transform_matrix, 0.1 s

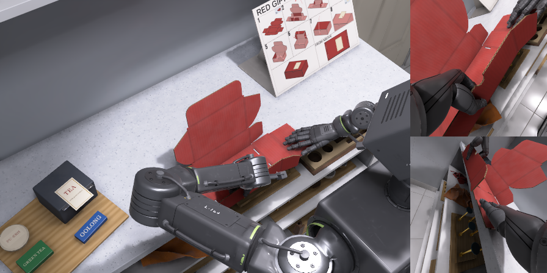R 413 -249 825, 8 10 -99, 57 81 13, 28, tips 47 87 63, 22 123 78, 3 132 80, -15 124 79, -34 103 71. L 406 35 879, -16 5 -99, -94 30 17, 0, tips 13 -29 104, 17 -41 105, 3 -36 103, -11 -38 102, -23 -40 92. Base. Camera -92 536 2021, 49 -36 -79, -59 -81 1
right matrix: -0.820 0.567 0.078 0.413 0.573 0.813 0.103 -0.249 -0.005 0.129 -0.992 0.825; gripper: 0.028; thumb: 0.047 0.087 0.063; index: 0.022 0.123 0.078; middle: 0.003 0.132 0.080; ring: -0.015 0.124 0.079; little: -0.034 0.103 0.071
left matrix: -0.302 -0.940 -0.160 0.406 -0.953 0.297 0.054 0.035 -0.003 0.169 -0.986 0.879; gripper: 0.000; thumb: 0.013 -0.029 0.104; index: 0.017 -0.041 0.105; middle: 0.003 -0.036 0.103; ring: -0.011 -0.038 0.102; little: -0.023 -0.040 0.092
base: 0.000 0.000 0.000

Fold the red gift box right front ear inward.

right matrix: -0.822 0.567 0.057 0.408 0.570 0.817 0.085 -0.250 0.001 0.102 -0.995 0.820; gripper: 0.013; index: 0.024 0.117 0.084; middle: 0.005 0.124 0.090; ring: -0.014 0.119 0.085
left matrix: -0.304 -0.939 -0.161 0.406 -0.953 0.299 0.054 0.034 -0.003 0.170 -0.985 0.878; thumb: 0.009 -0.053 0.093; index: 0.016 -0.021 0.095; middle: 0.004 -0.032 0.101
